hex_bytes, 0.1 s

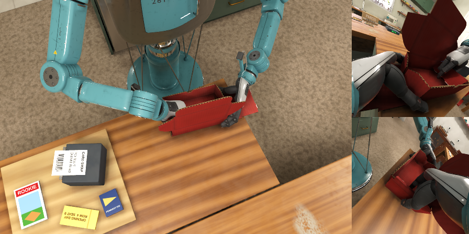R -18 906 351, -10 99 -4, 94 11 31, 20, tips 15 22 124, 14 72 126, 7 44 74. L 134 915 398, -89 37 -27, -27 4 96, 96, tips 15 24 116, 21 -119 116, 4 -118 118. Base. Camera 930, -1 93 37, 100 1 0

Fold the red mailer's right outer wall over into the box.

8027FC7FF800800800F25800800800800800800800800800800800800800800800000800800800800800800800800800800800800
